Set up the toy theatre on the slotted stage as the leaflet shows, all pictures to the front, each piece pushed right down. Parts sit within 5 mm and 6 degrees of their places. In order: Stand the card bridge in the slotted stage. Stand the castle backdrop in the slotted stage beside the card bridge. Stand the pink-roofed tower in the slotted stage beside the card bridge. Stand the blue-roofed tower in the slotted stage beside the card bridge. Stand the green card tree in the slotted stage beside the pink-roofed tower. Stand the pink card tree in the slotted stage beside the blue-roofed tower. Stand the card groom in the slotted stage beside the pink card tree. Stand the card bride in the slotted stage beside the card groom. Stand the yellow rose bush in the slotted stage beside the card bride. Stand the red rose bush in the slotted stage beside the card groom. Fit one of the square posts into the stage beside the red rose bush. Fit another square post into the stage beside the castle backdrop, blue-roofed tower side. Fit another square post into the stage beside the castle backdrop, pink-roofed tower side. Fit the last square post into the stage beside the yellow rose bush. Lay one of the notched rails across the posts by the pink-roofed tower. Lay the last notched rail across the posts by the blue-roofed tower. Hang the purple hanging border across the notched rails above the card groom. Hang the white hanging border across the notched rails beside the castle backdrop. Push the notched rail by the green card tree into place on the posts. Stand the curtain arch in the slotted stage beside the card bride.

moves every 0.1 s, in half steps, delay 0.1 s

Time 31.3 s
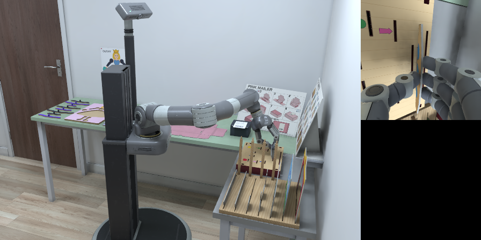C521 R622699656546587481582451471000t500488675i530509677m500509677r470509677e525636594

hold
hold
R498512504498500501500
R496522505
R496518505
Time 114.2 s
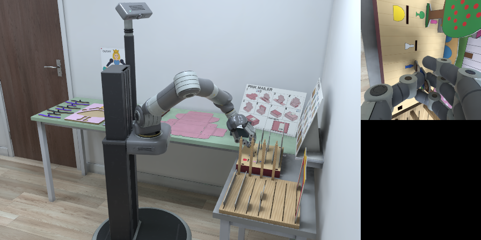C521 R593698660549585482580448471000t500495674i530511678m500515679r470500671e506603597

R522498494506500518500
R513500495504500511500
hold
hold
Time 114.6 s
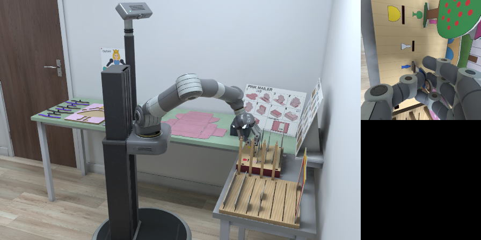C521 R597697659539591486586458470000t500495674i530511678m500516679r470500671e508604597

hold
R502510499500500500500
R503518498501500502500
R505522497502500503500
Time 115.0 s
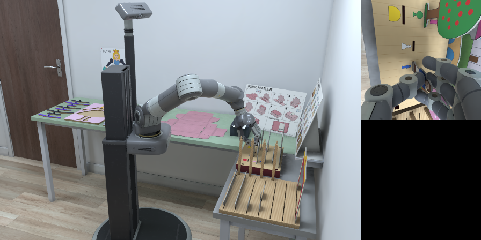C521 R597699658539591486586459469000t500496674i530511678m500516679r470500671e509605597

R505522497502500503500
hold
hold
hold
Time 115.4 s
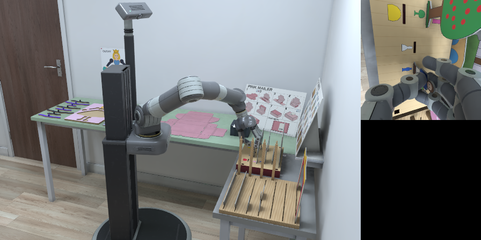C521 R597701658537592487587461469000t500498672i530511678m500517679r470500671e510607597

Rt500489501m500506500
Rt500491500m500505499
Rt500492499m500505499
R500502500t500489501m500506500
Rt500487503m500503500
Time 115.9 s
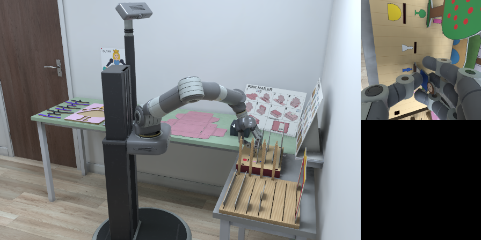C521 R598702658537592487587461469010t500490672i530511678m500522679r470500671e510607597

hold
Rt500492503
hold
Rt500497501
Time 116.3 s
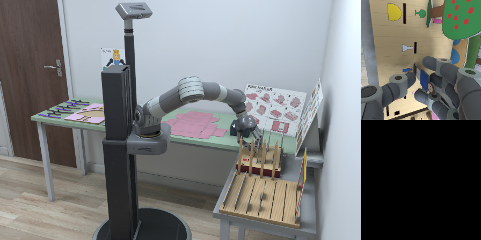C521 R597702658537592487587461469024t500477676i530511678m500524679r470500671e510607597

hold
hold
R499480498t500502500i500508500m500495500r500519508e494498497
R500458496
R498432489i500507500
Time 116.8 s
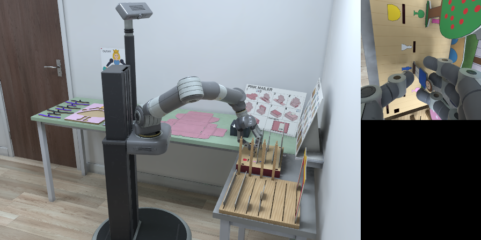C521 R597696657537592487587461469020t500477676i530517678m500521679r470512677e508606596

R498414480m500498499r500510502e461466500
R497406463r500509502e449468493
R493408448501500502500r500503500e443470489
R492414435r500499500e441476486
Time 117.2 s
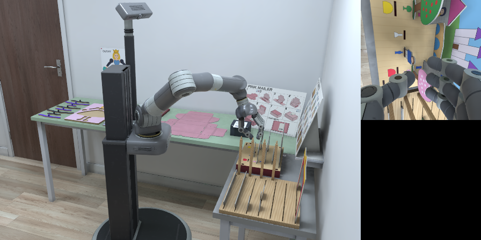C521 R596677650537592487587461469018t500478676i530519678m500519678r470521679e497598595

R490426424499500503500e442482483
R488440412500500504500r500499500e442490481
R488448408e442494481
R486460401500500504500e448500482
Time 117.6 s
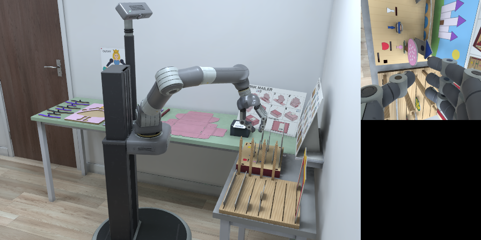C521 R594663631536593488587462469018t500478676i530519678m500519678r470519678e483596590

R487472399500500504500e454504481
R487486394500502504500e460510479
R487500394501502506500e467514480
R488516396501500506500e472518479
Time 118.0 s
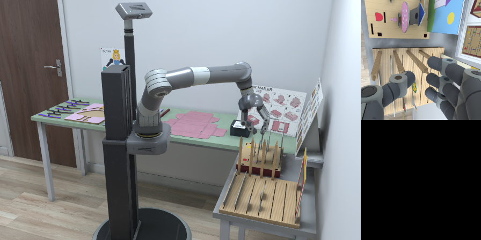C521 R590659608532594489589466468018t500478676i530519678m500519678r470519678e474598586

R486526397501500506500e476522479
R485536400e481526476
R487542403500500504500e484528477
R487546403500500504500e490530478
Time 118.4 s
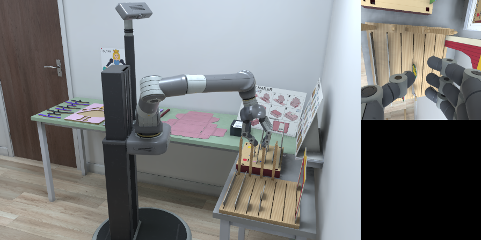C521 R587668583528596491590471468018t500478676i530519678m500519678r470519678e470604580

R487548403500500504500e490532478
R487550406e492532479
R489554409499502503500e495534480
R488556412e497538479
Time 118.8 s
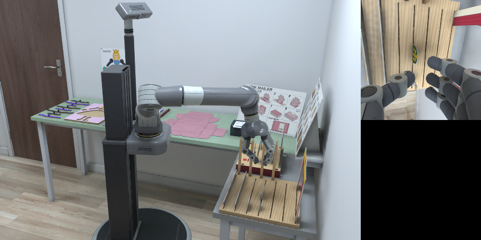C521 R584678564525596491591473468018t500478676i530519678m500519678r470519678e468612575

R489558414e497540479
R489554425500500500500
R492546442
R494536466498500501500
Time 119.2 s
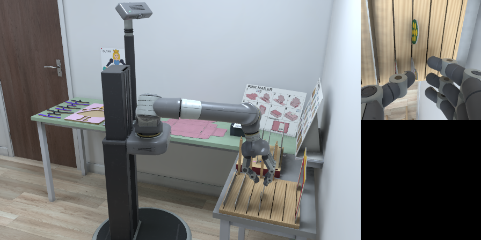C521 R582690548525597492591474468018t500478676i530519678m500519678r470519678e468620571

R497528488
R501516497
hold
hold
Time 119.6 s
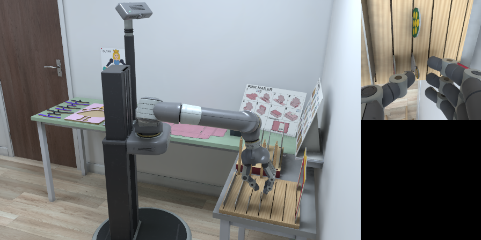C521 R582695546524597491591474468018t500478676i530519678m500519678r470519678e468622571

hold
hold
R500514500
R500528500e500518493
R501532502e502522492
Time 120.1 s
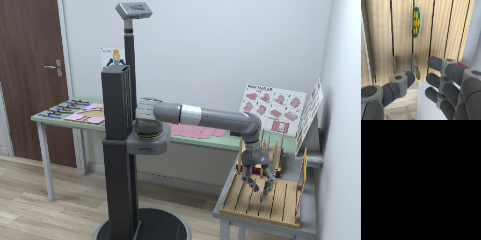C521 R582699546524597491591474468018t500478676i530519678m500519678r470519678e468623570

R501526502
R499514503
hold
R499500498
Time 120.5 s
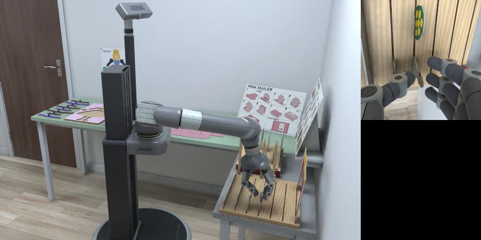C521 R582701546525597491591474468018t500478676i530519678m500519678r470519678e468625569

hold
Rt500511499i500493499m500493500
Rt500514498i500490497
Rt500514497i500490497m500493500
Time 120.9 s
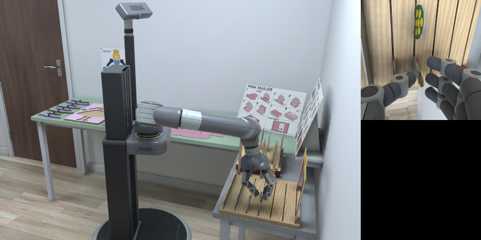C521 R582701546525597491591474468003t500488675i530512677m500514678r470519678e468625569

Ri500490497m500494499
Rt500506498i500493498m500493498
Rt500508497m500490497
Rt500509496m500489496
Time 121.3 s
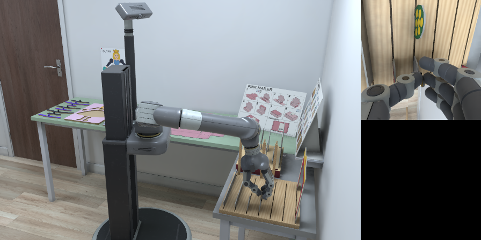C521 R582701546524597491591474468000t500491674i530504674m500513678r470519678e468625569

Rt500510495m500488495
Rt500511495
Rt500511495
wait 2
R501482502
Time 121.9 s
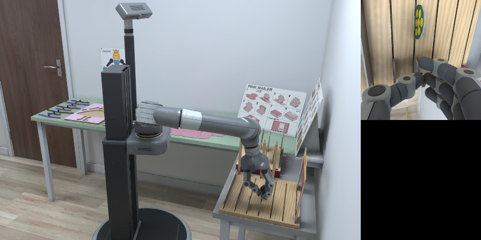C521 R582701546524597491591474468000t500493674i530504674m500513678r470519678e468625569

R500462504
R502442520
R506428534e502464515
R508420549e504460519
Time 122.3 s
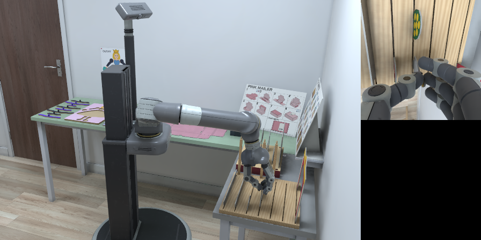C521 R582691549525596491591474468000t500493674i530504674m500513678r470519678e468619572

R509418559e504454523
R511420566e505454525
R511422566e508456525
R510424568e509456527
